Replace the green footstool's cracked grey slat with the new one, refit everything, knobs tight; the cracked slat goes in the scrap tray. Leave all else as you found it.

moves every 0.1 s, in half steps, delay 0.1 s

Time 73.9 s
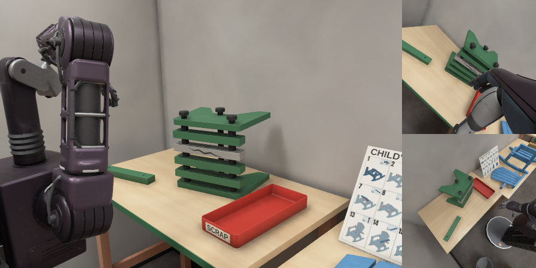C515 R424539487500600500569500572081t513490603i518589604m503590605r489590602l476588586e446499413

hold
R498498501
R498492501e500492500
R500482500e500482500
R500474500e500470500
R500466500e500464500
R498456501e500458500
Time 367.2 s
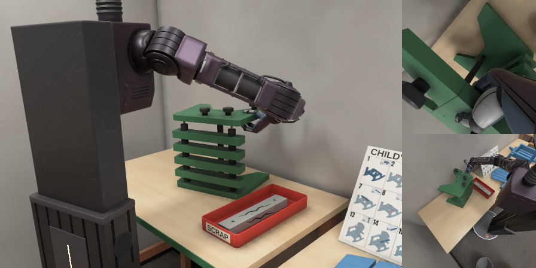C515 R537568560422478559485598515017t513518604i518547606m503547606r491546602l476544592e548537469

R494506499
R496506498501500504500
R496508498
R494508499
R494506499
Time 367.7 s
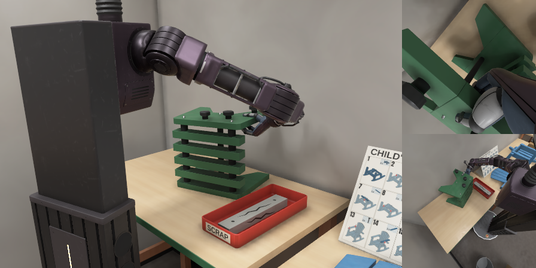C515 R537571560422479559485598515017t513518604i518547606m503547606r490546602l477544592e547539470

hold
hold
hold
R499496498500500500500t502526493i498478489m502487493r501495498
R499494498t500506499i500494498m500497498r500499500l500499500
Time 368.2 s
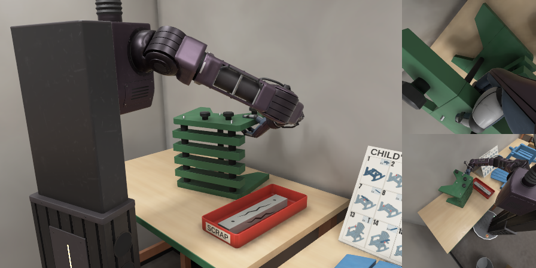C515 R537572560422479559485598515017t512518604i518547606m503547606r490546602l477544592e547539470

R498494497t500499500i500502500m499502500r500502500l500502500
R499496496t500497500i500503500m498503500r500504500l500503500
R510498490t500495499i500507499m499508499r500507500l500507500
R523498484t500484500i500522498m499523499r500519500l501526499
R535500476t500487500i499525497m500520499r500521500l501528499
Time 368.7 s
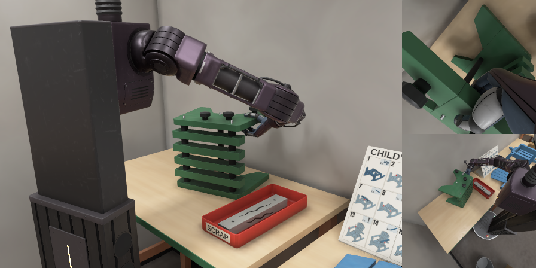C515 R539571559422479559485598515029t513513603i518554606m503554605r490553603l477550592e547539470

R541500472t500496501i499515499l501516499
R551500465i499504500m501504500l500506499
R555494464i500498501
R547474470t500502500
R531452478
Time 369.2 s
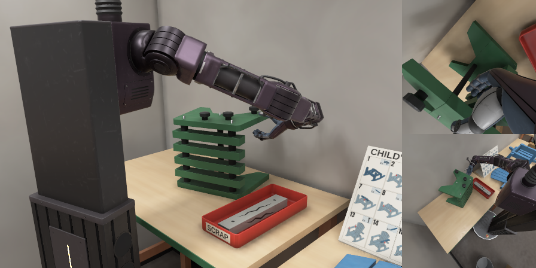C515 R552571551422479559484598515054t513506605i517572605m503572605r490572602l477574592e548537470

R514440488t500501500
R504440495e514468481
R497460499
hold
hold
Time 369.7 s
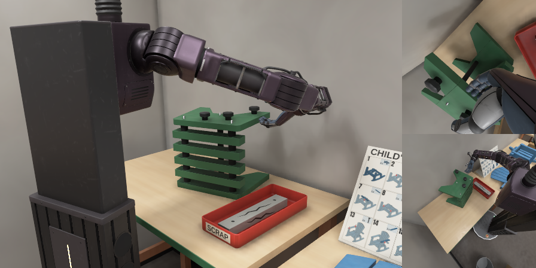C515 R555559549422479559485598515053t513507604i518572605m503572605r490572602l477574592e551531466

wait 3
R498500501
hold
R497500499
hold
hold
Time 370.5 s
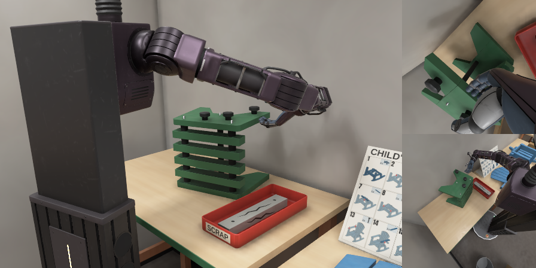C515 R555559549422479559484598515053t513507604i518572605m503572605r490572602l477574592e551531467

hold
Ri500501500m500499500
Rt500496501i499505501m500489497r500495499l500498500
Rt500490500i497511500m501472482r500477490l502484500
Rt500485499i496514498m501468467r501466474l505466489
Rt500487498i496511498m501479464r502471461l505462469
Ri498507498m501492476r501485465l503477460
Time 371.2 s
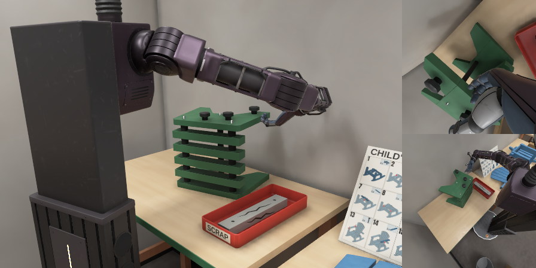C515 R555559549422479559484598515054t513497605i515582605m504545587r490548591l480556591e551531466

Rr501496480l501493473
Rm500499496
hold
Rr500500499l501500498
hold
Rl500500499
Rl500500499
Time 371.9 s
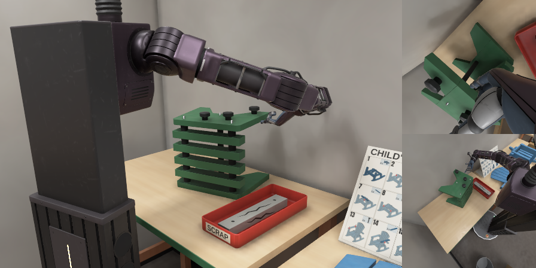C515 R555559549422479559484598515059t513490603i513586605m505536562r492534556l482532551e551531466

hold
Rl500501499
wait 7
R497496502500498493500t500502501i499500500
R487478514500480461500t500517501i500488500e510468510
R473458528499460425500t500516501e520426522
R453446552500450405500t500512500i500490500e523402540
R435446572499450403500t500504500i500496500e513406557
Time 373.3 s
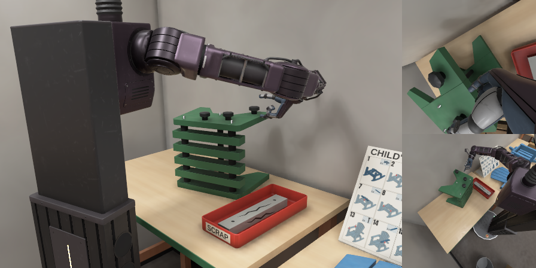C515 R551555552411507544515598515039t513504605i513574605m505536562r492534556l482533550e553524469

R414448584500450405500t501520498i501480498m500500498r500500498l500500498e501410579
R402454583501450407500t500501500i500499500m500501500r500500499l501500500
R383466567502448404500m500500501r500500501l500500501
R372480543502450404500r500500501l500500501e464380588
R370496502500456412500e451362580
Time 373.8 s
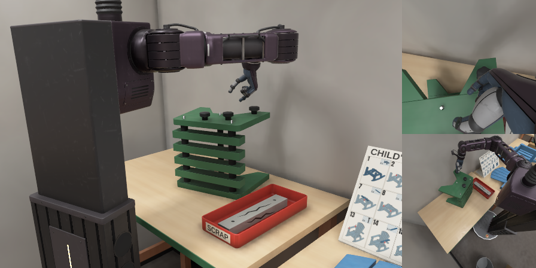C515 R528547570436577507573557538032t513509605i513570606m505537562r492534555l482533550e552503488

R382508467500460422500e439372569
R399520446500468437500e437406561
R423524442500476451500e437426556
R446532450500484468500e448460548
R464534466499490481500e461482539
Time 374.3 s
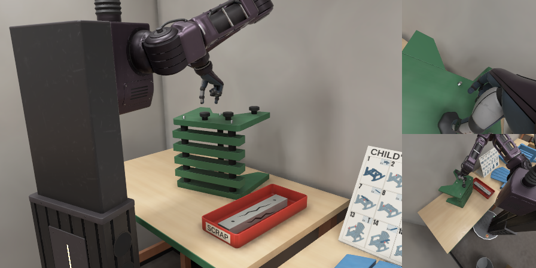C515 R504552560489599497578511561034t513507605i513572605m505536563r492534556l482533550e537475506

R481524484499494491500e477494523
R491508494
hold
hold
hold
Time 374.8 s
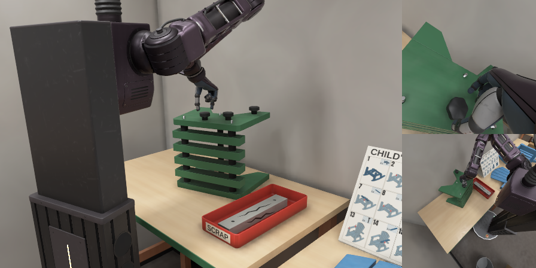C515 R502556557495600496577506564034t513507605i513572605m505536563r492534556l482533550e532472511

R496512501t500505500i500496500
R494526499
R496528498i500496500
R497522499t501511499i501490499m500500499r500500499l500500499
R497512499t500501500i500499500r500501500l501500500
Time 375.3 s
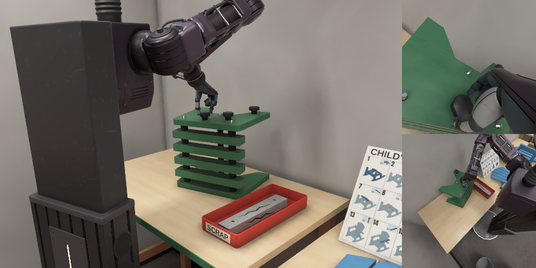C515 R501560557495600496577507564027t513512605i513567605m505536563r492534556l482533550e532475513

Rr500501500
Rr500500501
Rm500500501
hold
Rt500506500i500495500
hold
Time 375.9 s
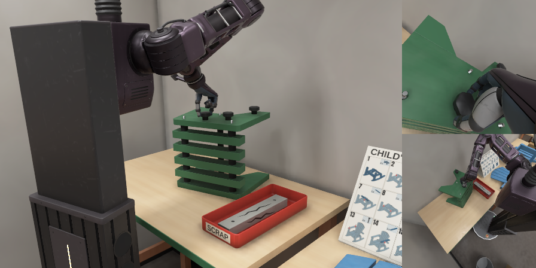C515 R501561557495600496577507564026t513513605i513567605m505536563r492534556l483533550e532477513

Ri500495500
Rt500505500i500494500
Rt500504499i500495499m500500499r500500499
Rt501509498i501491498m500500498r500500497l500500498
Rt501513497i502487497m500500497
Rt501513497l500500498
